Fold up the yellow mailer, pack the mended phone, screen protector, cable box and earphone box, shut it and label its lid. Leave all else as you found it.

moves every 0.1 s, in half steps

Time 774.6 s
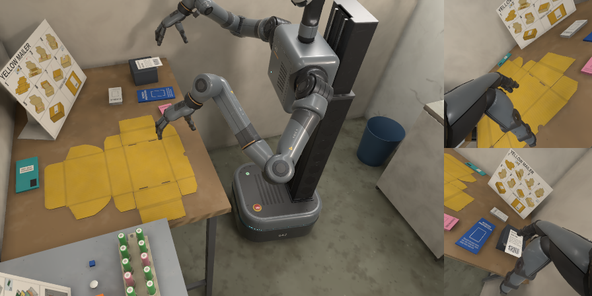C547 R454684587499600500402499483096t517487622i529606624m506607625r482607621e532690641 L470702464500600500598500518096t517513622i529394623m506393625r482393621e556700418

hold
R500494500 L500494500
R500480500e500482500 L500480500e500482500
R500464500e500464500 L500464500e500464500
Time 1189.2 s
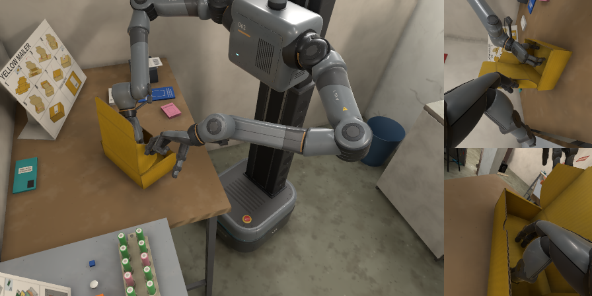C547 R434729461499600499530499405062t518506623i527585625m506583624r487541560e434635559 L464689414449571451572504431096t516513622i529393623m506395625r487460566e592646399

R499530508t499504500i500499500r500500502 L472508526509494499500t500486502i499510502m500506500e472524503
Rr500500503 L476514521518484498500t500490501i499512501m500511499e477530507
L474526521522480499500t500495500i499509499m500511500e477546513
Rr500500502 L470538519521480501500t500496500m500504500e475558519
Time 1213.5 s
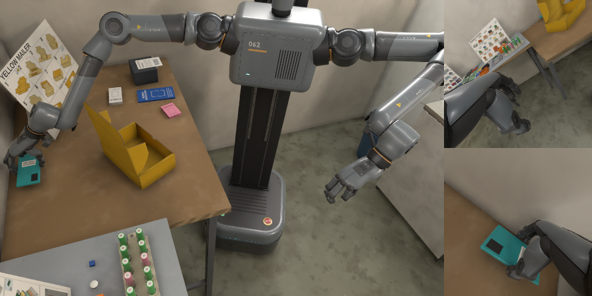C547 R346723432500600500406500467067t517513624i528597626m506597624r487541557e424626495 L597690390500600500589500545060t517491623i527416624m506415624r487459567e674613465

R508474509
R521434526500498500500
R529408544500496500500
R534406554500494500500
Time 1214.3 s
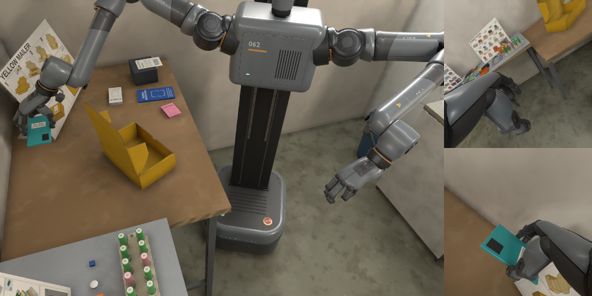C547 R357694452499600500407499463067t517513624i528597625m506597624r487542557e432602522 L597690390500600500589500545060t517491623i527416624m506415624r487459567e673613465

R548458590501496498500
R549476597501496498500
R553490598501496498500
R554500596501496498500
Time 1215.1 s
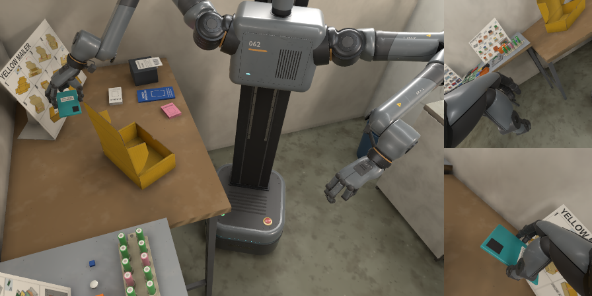C547 R374689482500600500409500459067t517513624i528597625m506597624r487542557e450590544 L597690391500600500589500545060t517491623i527416624m506415624r487459567e673613465

hold
R499498504
hold
R503498499
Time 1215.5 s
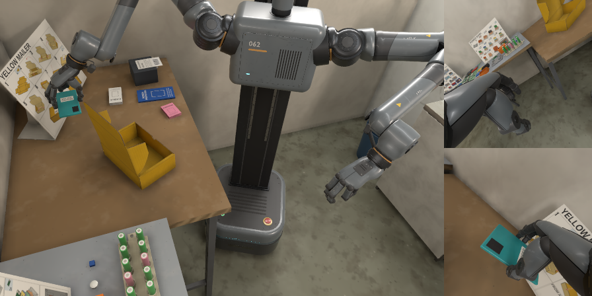C547 R374689482500600500409500458067t517513624i528597625m506597624r487542557e450590543 L597690391500600500589500545060t517491623i527416624m506415624r487459567e674613465

R503498492 B500500499
L496500499 B499500497
R499500496 L494500498500502500500 B499500495
R501498496 L494500498 B499500493
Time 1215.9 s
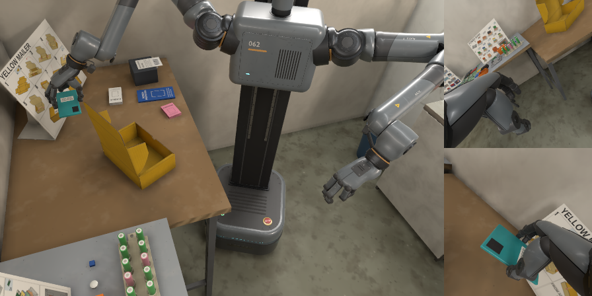C547 R374689482500600500409500459067t517513624i528597625m506597624r487542557e450590544 L595690390500600500590500544060t517491623i527416624m506415624r487459567e673613464

R501498490499498502500 L494498498 B499500492
R503498484 L494500498500502500500 B499500490
R503498480500496500500 L494500498 B499500489
R505498474 L494500498 B498500489
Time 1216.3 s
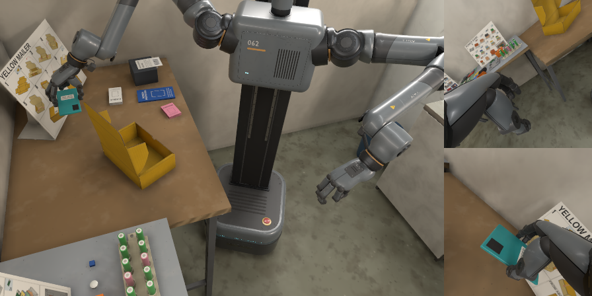C547 R373689485500600500408500460067t517513624i528597625m506597624r487542557e450591546 L590690389500600500592500540060t517491623i527416624m506415624r487459567e671614460

R506500470500496500500 B498500488
R507500468498494499500e489512496 L497500501 B498500487
R505498466498494499500 L496500499500502500500 B498500485
R504498463500496500500 L496500499 B498500484
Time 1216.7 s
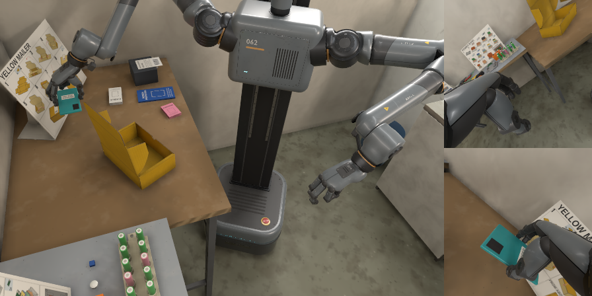C547 R373689485500600500408500460067t517513624i528597625m506597624r487542557e449592550 L585690389500600500593500536060t517491623i527416624m506415624r487459567e669615456

R505498460500496500500 L496500499 B498500483
R507498456500494500500 L496500501 B497500483
R508498452499492502500 L496500501 B497500482
R508500452499492502500 B497500481
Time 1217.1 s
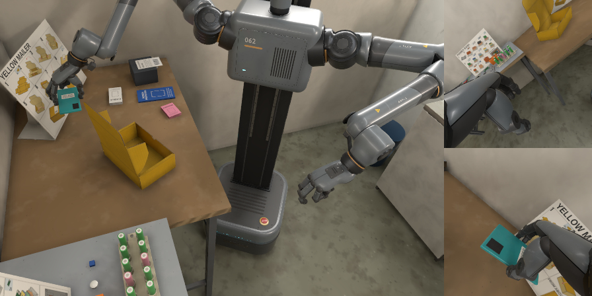C547 R373689487499600500408499461067t517513624i528597625m506597624r487542557e447594554 L577690388500600500595500530060t517491623i527416624m506415624r487459567e666616450

R509498450500492500500 L498500499500502500500 B497500479
R507498448500492500500 L496500499 B497500479
R509500444500492500500 L496500499 B497500478
R508498439500492500500 L498500499 B497500478
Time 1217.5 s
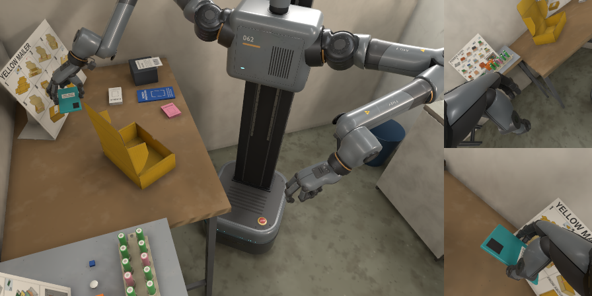C547 R372689488500600500408500461067t517513624i528597625m506597624r487542557e445596558 L568690388500600500597500523060t517491623i527416624m506415624r487459567e661616444

R508498439500492500500 L498500499 B496500477
R510498440500492500500 B496500477
R510498438500492500500 L497498501 B497500476
R509498436499490502500 B497500476
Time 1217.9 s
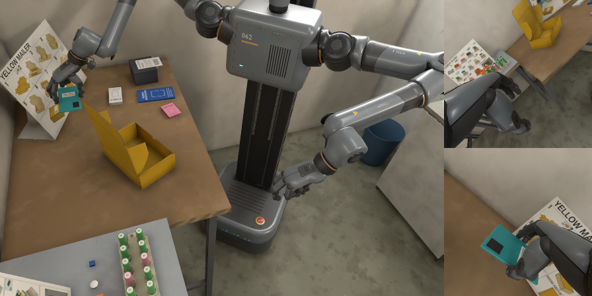C547 R372689489500600500407500462067t517513624i528597625m506597624r487542557e443599562 L558689389500600500599500516060t517491623i527416624m506415624r487459567e656616437

R511498432499490502500 L498500499500502500500 B496500476
R511498432498490499500 B496500476
R510498434498490499500 B496500475
R510498434500490500500 L500500500 B496500475
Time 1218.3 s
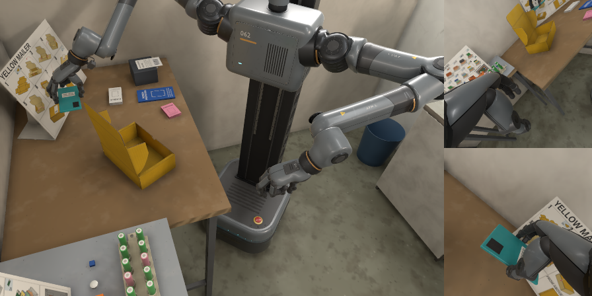C547 R372689489500600500407500462067t517513624i528597625m506597624r487542557e441602567 L549690391500600500600500508060t517491623i527416624m506415624r487459567e650617432

R511498432500490500500 B496500475
R509498429499490502500 B497500475
R511500430499490502500 B497500475
R511498432500490500500 B496500476
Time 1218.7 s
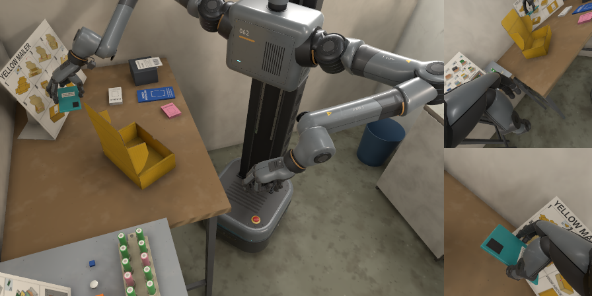C547 R372689489499600500407499462067t517513624i528597625m506597624r487542557e440607570 L540690393500600500600500500060t517491623i527416624m506415624r487459567e643617426

R511498432500490500500 L502500501 B496500476
R511498432500490500500 B497500476
R510498434500490500500i500495501r500501499 B497500477
R510500434500492500500 L503500499 B496500478
